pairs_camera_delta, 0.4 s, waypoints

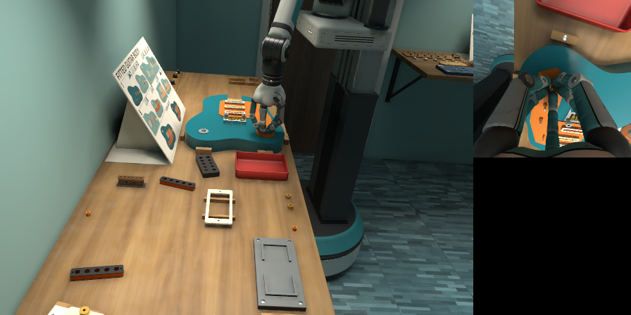R 94 -96 1286, -8 87 48, -77 -36 53, 18, tips 0 -17 146, 16 -6 146, 11 12 146, -8 14 146, -17 -3 146. Base. Camera 600, 7 -87 -49

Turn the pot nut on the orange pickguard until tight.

position x=+1 y=+0 z=+0 rotation rx=+3.7 ry=-42.5 rz=-23.9 grip=+2 thumb thumb_x=+0 thumb_y=-1 thumb_z=+0 index index_x=+1 index_y=+1 index_z=+0 middle middle_x=+0 middle_y=+2 middle_z=+0 ring ring_x=-1 ring_y=+0 ring_z=+1 little little_x=+0 little_y=-1 little_z=+1 | base forward=+0 left=+0 turn_left=+0.0
